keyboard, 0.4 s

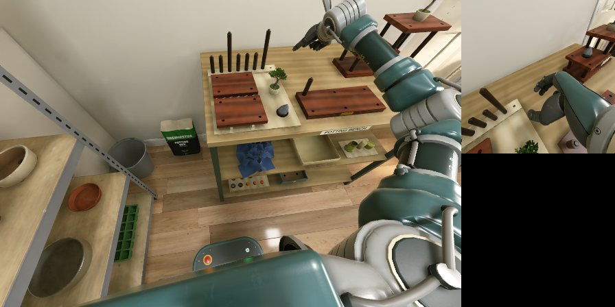R 265 317 681, -44 77 45, 71 0 70, 43, tips 15 18 124, 24 76 126, 6 75 125, -10 40 66, -21 39 59. Base. Camera 1302, 0 85 53, 100 0 0

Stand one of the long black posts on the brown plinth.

> a62 f24 w52 i1 q5 j1 x1
